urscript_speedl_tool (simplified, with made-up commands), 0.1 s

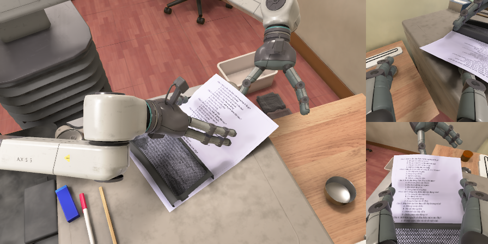R 13 485 387, 64 62 45, 61 -6 -79, 126, tips 0 -75 145, 12 74 147, -12 74 147. L 168 506 432, -15 53 -83, -97 8 23, 126, tips 0 75 145, 12 -74 147, -12 -74 147. Camera 571, -5 79 61, 100 7 0

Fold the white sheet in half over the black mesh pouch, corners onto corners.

right: speedl(in_tool([-0.027, -0.006, 0.091, 0.00, 0.00, 0.00]), a=5)
right: rq_move(0)
right: set_thumb([0.000, 0.000, 0.000])
right: set_index([0.000, 0.000, 0.000])
right: set_middle([0.000, 0.000, 0.000])
left: speedl(in_tool([-0.011, -0.008, -0.008, 0.00, 0.00, 0.00]), a=5)
left: rq_move(0)
left: set_thumb([0.000, 0.000, 0.000])
left: set_index([0.000, 0.000, 0.000])
left: set_middle([0.000, 0.000, 0.000])
